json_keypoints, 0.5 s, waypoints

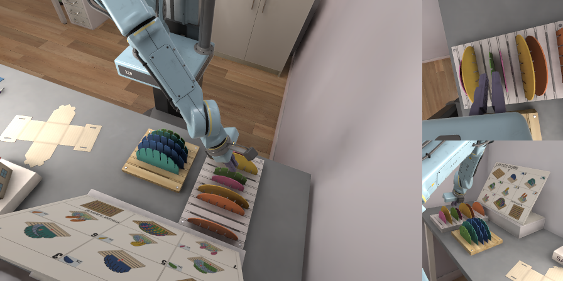R 465 468 892, 1 56 -83, 100 0 1, 8. Camera 779 448 1447, -56 -10 -82, -33 94 11
{"arm": {"points": [464.0, 400.7, 991.5, 450.7, 467.7, 891.9, 478.7, 467.6, 892.0]}}

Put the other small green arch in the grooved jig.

{"arm": {"points": [461.7, 399.4, 963.6, 447.3, 467.5, 864.8, 476.3, 467.5, 864.8]}}
